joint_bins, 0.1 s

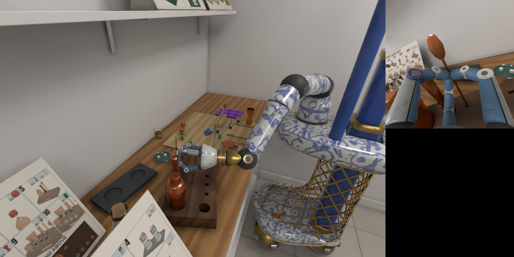R joints -78 71 -2 64 -119 61 -74, 409 689 163, 89 47 -2, 26 -53 -81, 2, tips 0 -8 133, 9 5 133, -8 2 132. Torso joints 532. Base. Camera 9 1147 616, 50 -71 -49, -82 -57 -1

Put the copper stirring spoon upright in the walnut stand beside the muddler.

128 128 128 128 128 128 128 0 128 126 130 130 130 130 126 128 130 128 128 128 128
